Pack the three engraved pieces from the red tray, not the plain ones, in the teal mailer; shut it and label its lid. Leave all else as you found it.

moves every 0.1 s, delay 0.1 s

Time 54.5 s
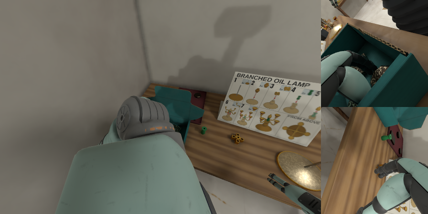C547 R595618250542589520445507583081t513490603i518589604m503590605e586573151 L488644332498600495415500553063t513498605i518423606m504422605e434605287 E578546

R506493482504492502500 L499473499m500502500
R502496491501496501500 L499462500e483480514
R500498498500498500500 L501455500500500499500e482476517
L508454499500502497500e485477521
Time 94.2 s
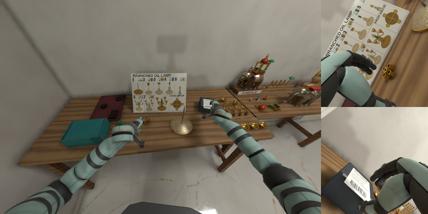C542 R588624384515582555522443579042t512512604i518566605m503567605e596599269 L471622340492595530469526409067t513500604i518421605m504421605e411614266 E505537

R500502502
R501507506
R502512511501500500500
R503515516
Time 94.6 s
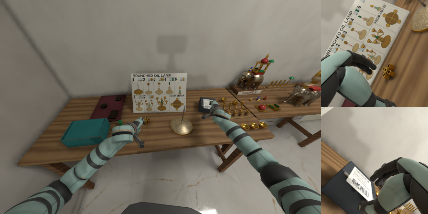C542 R589628387515582555522443579042t512512604i518566605m503567605e593598272 L471622340492595530469526409067t513500604i518421605m504421605e411614266 E505537

R503513518
R504507517t501503500i500497500m500497500
R504503515500500499500t501506500i500495500m500495500
R503500512i500495500
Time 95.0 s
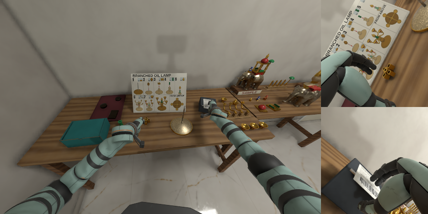C542 R591633395515582555522442579037t513515604i518564605m503564605e584593281 L471622340492595530469526409067t513500604i518421605m504421605e411614265 E505537

R502497507t500504500i500495500m500495500
R501495502t500504500i500495500m500495500
R500495498i500495500m500495500
R499494497t500504500i500495500m500495500
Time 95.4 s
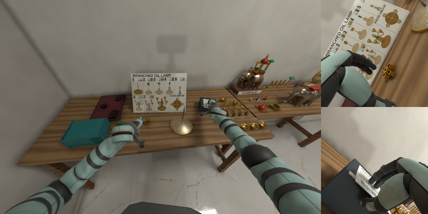C542 R592632398516582555522442579026t513519604i518558605m503558605e582591283 L471622340492595530469526409067t513500604i518421605m504421605e411614265 E505537

R500494497t500504500i500495500m500495500
R500495497t500504500i500495500m500495500
R500495496t500504500i500495500m500495500
R499495496t500504500i500495500m500495500
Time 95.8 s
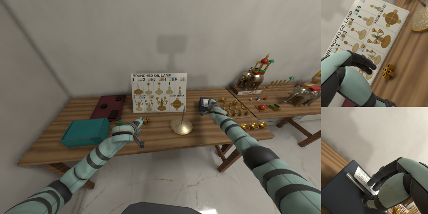C542 R591631397516582555522442579016t513524604i518552605m503552605e584592282 L471622340492595530469526409067t513500604i518421605m504421605e411614265 E505537

R499496497t499504500i500495500m500495500
R499496497t499504500i500495500m500495500
Rt500505500i500495500m500495500
R500497497t500505500i500494500m500495500
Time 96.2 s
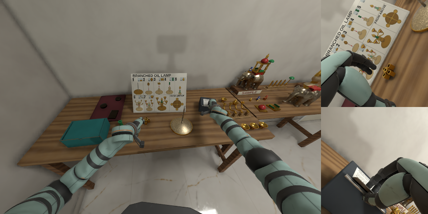C542 R591630397516582555522442579005t513528605i518546606m503546605e585592281 L471622340492595530469526409067t513500604i518421605m504421605e411614266 E505537

R500497496t500505500m500495500
R499497496t500505500i500499499m500499500
R499497496t500506500i500499499
R500497497t500503499i500494498m500496498
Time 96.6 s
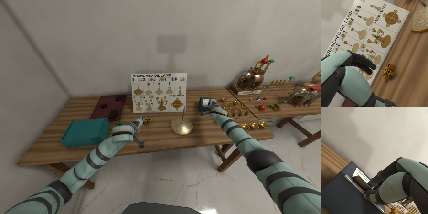C542 R591630396516582555522442579000t513533605i518546606m503546607e586593280 L471622340492595530469526409067t513500604i518421605m504421605e411614265 E505537

R500495497501500500500t501506497i499490497m501493497
R499494497t501508496i499487496m501492496
R499491496502500500500t501509496i498489496
R499487495505500499500t501510496m500496498e507503495
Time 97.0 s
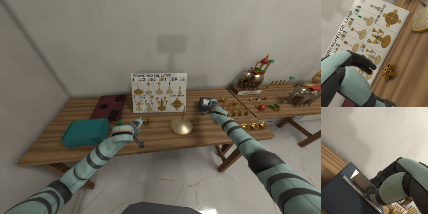C542 R591628395516581557522441578000t513533604i518541605m504543605e587594279 L471622340492595530469526409067t513500604i518421605m504421605e411614265 E505537

R498481493508500498500t501511496i499493497
R497475491510500497500
R496470488511499497500
R494466486510499497500
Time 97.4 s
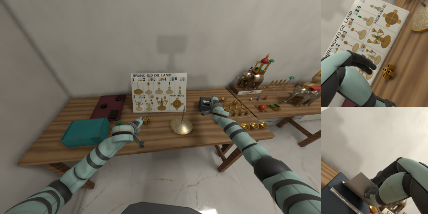C542 R590617392519571568519430569000t513533604i519541605m504543605e592598273 L471622340492595530469526409067t513500604i518421605m504421605e411614265 E505537

R489464481503498499500
R482463476496496501500
R477462474492493501500e525485494
R475461474491489501500
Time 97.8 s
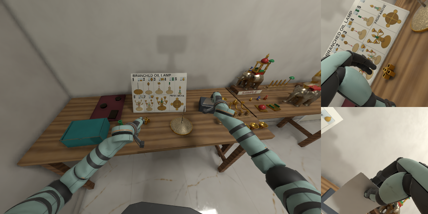C542 R582601382515573567515432571000t513533604i519541605m504543605e600596268 L471622340492595530469526409067t513500604i518421605m504421605e411614266 E505537

R475463477492486500500
R477466481494484499500
R483473487497487500500
R489482492499491500500
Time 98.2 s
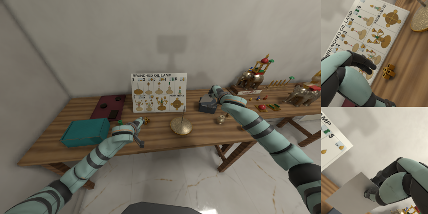C542 R572588374502578562499438578000t513533604i519541605m504543605e609587268 L471622340492595530469526409067t513500604i518421605m504421605e411614266 E505537

R494490496500495500500
hold
hold
R500498499
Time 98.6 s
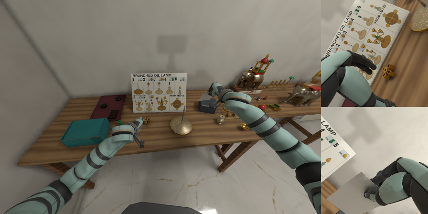C542 R571586374499578562496438578000t513533604i519541605m504543605e611585267 L471622340492595530469526409067t513500604i518421605m504421605e411614266 E505537

B501502507
B503506518
B504511530
B506516541
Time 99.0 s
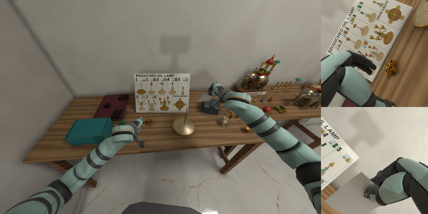C542 R570586374499578562496438578000t513533604i519541605m504543605e609585268 L471622341492595530469526409067t513500604i518421605m504421605e409614266 E505537

B507520552
B508523560
B509525567
B509526571
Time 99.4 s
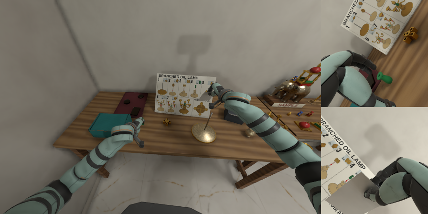C542 R571586374499578562496438578000t513533604i519541605m504543605e610585267 L471622340492595530469526409067t513500604i518421605m504421605e411614265 E505537

B509527573
B509527573
B509527571
Rt502511496i498493497m500496498 B508525567
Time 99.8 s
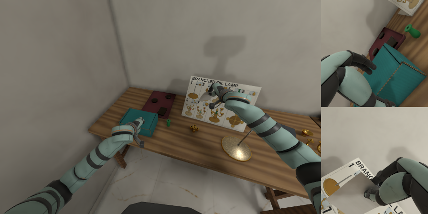C542 R571586373499579562496438578000t513533604i519541605m504543605e611585267 L471622340492595530469526409067t513500604i518421605m504421605e411614265 E505537

B508523561
B507519552
B506515542
B504512531
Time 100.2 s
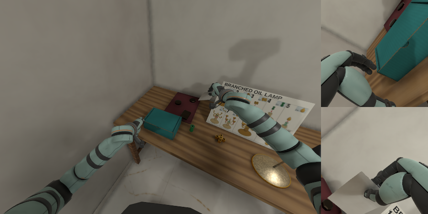C542 R571585373500579562496438578000t513534604i518542605m503543605e612585267 L472622340493595530469526409067t513500604i518421605m504421605e412614265 E505537

B502507519
hold
hold
hold
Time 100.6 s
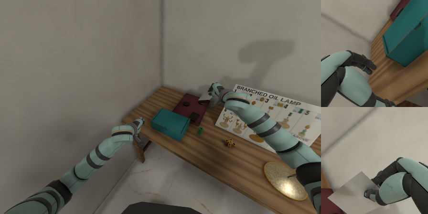C542 R571585373499578562496438578000t513534604i518542605m503543605e611585267 L471622340493595530469527409067t513500604i518421605m504421605e411614266 E505537

hold
hold
hold
hold
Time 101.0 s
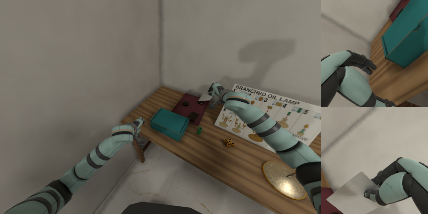C542 R571586374499578562496438578000t513534604i518542605m503543605e611585267 L471622340492595530469526409067t513500604i518421605m504421605e411614266 E505537

hold
R500498499
R496498502499497500500 L502500503498502500500
R491498506497494500500 L505501508496505499500
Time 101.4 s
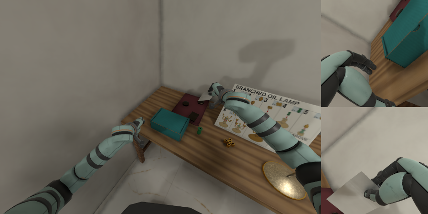C542 R570586374498579561494439579000t513534604i518542605m503543605e611584268 L472622341493595529468525409067t513500604i518421605m504421605e411614267 E505537

R485498510495490500500 L509503514492509498500
R480499511494486500500 L512503518490511498500
R477498509494484501500 L514501519489512499500
R475498505495483501500 L515498518488513500500
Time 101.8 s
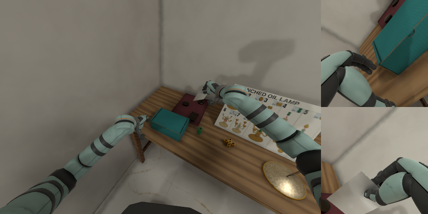C542 R562586379487584553479445581000t513534604i518542605m503543605e610575274 L477624348498599516454513412067t513500604i518421605m504421605e413608277 E505537

R474499500497482500500 L517496517488513501500
R473500495499482501500 L518495515489513502500
R472501490500482502500 L516497512491511502500
R471503487501482502500 L512501509493509501500
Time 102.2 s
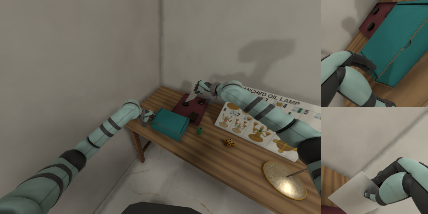C542 R549587377472585545458447574000t513534604i518542605m503543605e608569278 L485624354496600499438497422067t513500604i518421605m504421605e420600289 E505537

R469506484502483503500 L507507505496505501500
R467509482503483504500 L503511501
R466514481505483504500 L500510499500500500500
R465516482506484505500 L499507499
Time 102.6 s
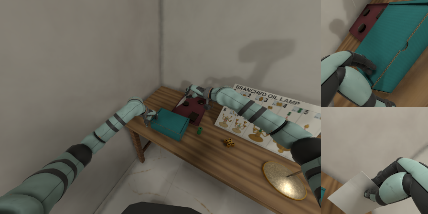C542 R534592370457581540444441558000t513534604i518542605m503543605e605575278 L487628356495600495434493425067t513500604i518421605m504421605e423599290 E505537

R464519482507485506500 L499504499
R466520483507486507500 Li500500501
R474517488506490506500 L499503499
R482511492504493504500
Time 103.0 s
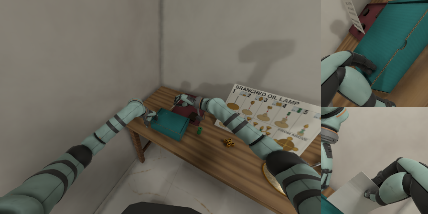C542 R520600364442572538440431540000t513534604i518542605m503543605e595592277 L487629356496600496434494425066t513500604i518421605m504422605e423600290 E505537

R491505496
R498501498 Lm499499501
hold
hold
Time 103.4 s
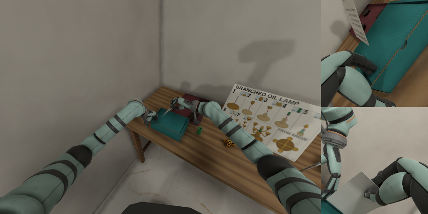C542 R518602363440571537440429537000t513534604i518542605m503543605e592594276 L487629357496600496434495425066t513500604i518421606m504422605e423600290 E505537

R499504500 Li500500499
R499510501
R499517501 Lm500498501
R500522499
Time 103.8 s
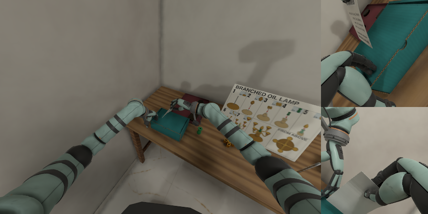C542 R517607364440571537440429537000t513534604i518542605m503543605e590597276 L487629357496600496434495425066t513500604i518422605m503422605e423600290 E505537

R506523496
R511523493 Lm499497501
R513521491 Li500500501
R512520492t501508497i500495498m500497498 Lm499497502
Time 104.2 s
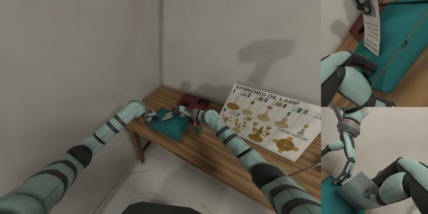C542 R522617361440571537440429537000t513534604i518542605m503543605e589603271 L487629357496600496434495425066t513500604i518421605m503422605e423600290 E505537

R510519493t500503499i500498499m500499499
R508516495t500499500i500501500m500501500
R504511497499500497500t500498500m500501500 Lm500496501
R502507499496500494500t500498500i500502500m500502500
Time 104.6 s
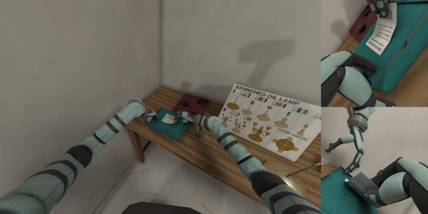C542 R525625359441572536439431537000t513532604i518543605m503544605e589606268 L487629357496600496434495425066t513500604i518421606m503422606e423600291 E505537

R499502500494500490500t500497500i500503500m500503500e513481512
R497500501492499486500t500494500i500508500m500508500
R497499501491499485500t500486500i500513500m500512500
R497498502491500484500t501480500i500517500m500515500 Lm499495500
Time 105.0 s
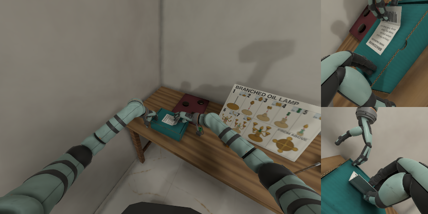C542 R525627359455585527427448544012t512526604i518550605m503551605e594596274 L487629357496600496434495425066t513500604i518421606m504422606e423600291 E505537

R496499502490500484500t501480499m500512500
R495499502490500484500t500484499i500507500
R496499502491500484500t500488499
R496500502491500485500t499495500 Lm499495501
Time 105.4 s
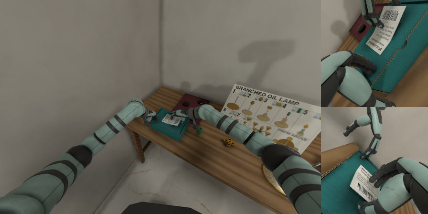C542 R524627360478597514417474550043t513507603i518563605m503563605e593583283 L487629357496600496434495425066t513500604i518421606m504422605e423600291 E505537

R495501503491500485500t500506501
R495501503491500484500t500510501
R495501503491500485500t500509501 Li500500499
R498501504492500486500
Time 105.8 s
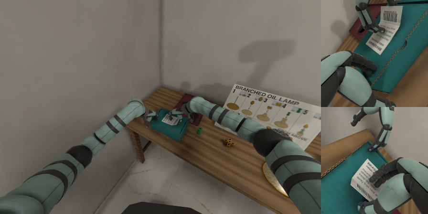C542 R523629361501600499414501552037t513513604i518563605m503563605e584574291 L487629357496600496434495425066t513500604i518421606m503422605e423600291 E505537

R505500505494500490500 Lm499494501
R513500506496500494500t500502500i500498500m500499500
R520501502498500497500t500506499i499495499m500498500
R524502495t500507499 Li500500501
